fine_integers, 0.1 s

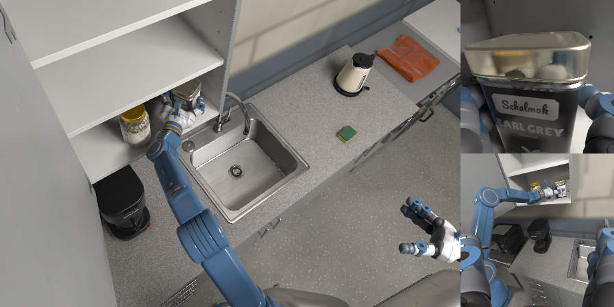R 264 -107 1718, 32 94 -12, 90 -35 -28, 115, tips 0 -72 116, 15 70 117, -15 70 117. L 632 506 1583, 99 -11 0, -11 -99 0, 70, tips 0 47 116, 15 -46 117, -16 -46 117. Camera -74 383 2486, 51 -4 -86, 13 -98 12
26357,-10718,171825,-16398,-8440,-11802,11460,0,-7163,11576,1530,7044,11744,-1530,7044,11744,63226,50643,158332,21663,-1136,21674,6996,0,4668,11575,1474,-4600,11707,-1558,-4577,11695

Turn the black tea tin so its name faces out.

26310,-10793,171827,-16394,-8438,-11806,11460,0,-7162,11576,1530,7043,11744,-1530,7043,11744,63169,50503,158640,22269,245,22360,5494,0,3107,11292,1528,-3457,11540,-1501,-3241,11525
